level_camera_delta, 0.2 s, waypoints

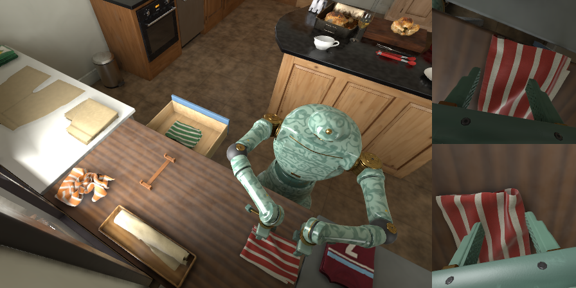R 218 1038 271, -1 100 -3, 39 3 92, 59. L 370 1031 208, -1 100 -2, -39 -2 -92, 66. Base. Camera 1920, 1 81 58, 100 -2 0

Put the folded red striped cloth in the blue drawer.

R510521513499504500500 L494505508498504501500 B500500500
